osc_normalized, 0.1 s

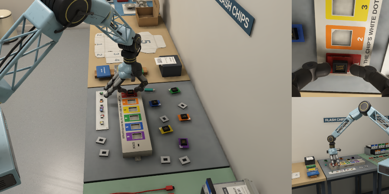R 741 228 53, -1 0 -100, -93 36 1, 35, tips 0 -30 158, 30 120 161, 0 28 161, -30 120 161. Camera 258 -768 899, 39 68 -62, 87 -49 1

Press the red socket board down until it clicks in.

[0.002, 0.001, -0.026, 0.004, -0.007, -0.004, 0.53, 0.000, 0.000, 0.000, 0.000, 0.008, -0.007, 0.000, 0.000, 0.000, 0.000, 0.008, -0.007]
